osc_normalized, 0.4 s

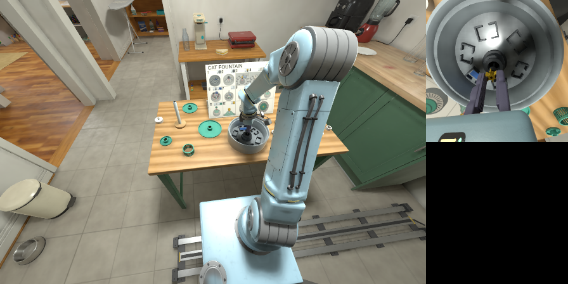R 483 -69 944, -9 -16 -98, -87 49 0, 18. Base. Camera 14 175 1491, 60 -7 -80, -12 -99 0

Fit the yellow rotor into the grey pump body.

[0.000, 0.001, -0.013, 0.007, 0.003, 0.000, 1.00, 0.000, 0.000, 0.000]
